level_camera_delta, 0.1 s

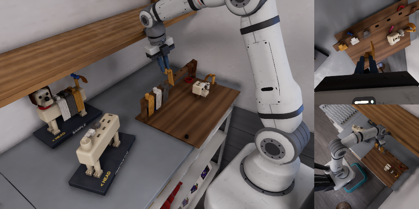R 23 444 858, 21 97 8, 81 -22 55, 13. Base. Camera 699, -1 60 80, 100 2 0

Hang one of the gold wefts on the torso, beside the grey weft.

R480492482502481497487 B500500500
